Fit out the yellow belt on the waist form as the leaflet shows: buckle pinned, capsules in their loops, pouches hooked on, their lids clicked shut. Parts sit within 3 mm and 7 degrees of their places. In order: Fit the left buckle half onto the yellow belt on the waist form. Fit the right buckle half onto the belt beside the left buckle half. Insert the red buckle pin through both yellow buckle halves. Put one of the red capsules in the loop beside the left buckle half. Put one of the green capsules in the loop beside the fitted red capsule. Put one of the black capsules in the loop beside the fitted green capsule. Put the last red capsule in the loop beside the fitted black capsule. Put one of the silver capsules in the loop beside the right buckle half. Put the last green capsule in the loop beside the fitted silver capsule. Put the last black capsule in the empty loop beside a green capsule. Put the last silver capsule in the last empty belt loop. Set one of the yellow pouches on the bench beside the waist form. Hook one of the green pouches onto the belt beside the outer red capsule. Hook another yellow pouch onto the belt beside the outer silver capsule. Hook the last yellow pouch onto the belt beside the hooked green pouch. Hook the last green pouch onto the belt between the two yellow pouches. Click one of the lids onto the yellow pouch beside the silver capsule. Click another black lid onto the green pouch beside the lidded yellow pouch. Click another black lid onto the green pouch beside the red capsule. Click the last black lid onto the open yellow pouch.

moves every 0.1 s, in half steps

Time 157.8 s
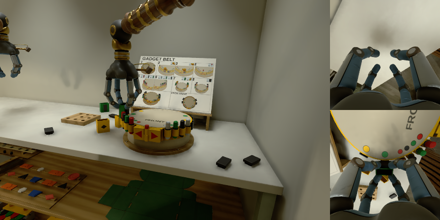C514 R456542426502600502420503440038t500471677i527499677m500528677r473500676e525434357 L276522499500600500597500477049t500535679i534500678m500465679r465500679e309486406

R499508498t500506498m504495498r504496499
hold
hold
hold
R501502498
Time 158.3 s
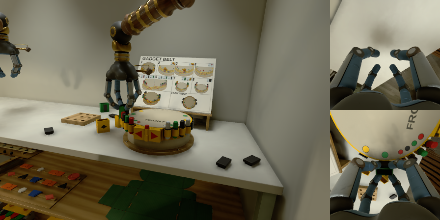C514 R456543426502600502420503440038t500471678i527499677m500528677r472500677e525434357 L276522499500600500597500477049t500535679i534500678m500465679r465500679e309486406

R501510498t500504498i494501498m503496499r503497499
R499518498t500501499i498500499m501499499r501499499
R499522498t500499500i501500500m500501500r499500500
R501520498t500499500i502500500m500501500r499500500
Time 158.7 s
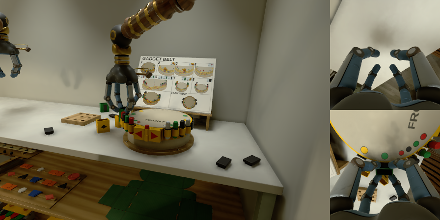C514 R456547426502600502420503440039t500470678i528499678m500529677r472500677e524436357 L276522499500600500597500477049t500535679i534500678m500465679r465500679e309486406

R501512498t500498500i502500500m501502500r498499500
Rt500497500i503500500m501502500r498499500
R499502498t500494500i507501500m502506500r494498500
Rt500493501i509501501m502510501r490498501
